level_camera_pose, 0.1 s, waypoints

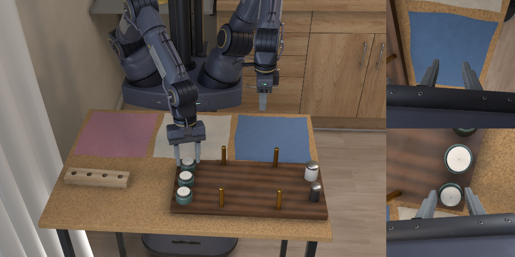R -47 964 1091, 2 99 -17, -98 -1 -20, 50. L 198 880 1269, 0 100 0, 10 0 100, 41. Base. Camera 1026, -2 61 79, 100 3 0
R488741523502599483402499480050 L550720567500600500510500600041 B500500500

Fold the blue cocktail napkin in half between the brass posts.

R488737523503599483402499481050 L550720567500600500508500600041
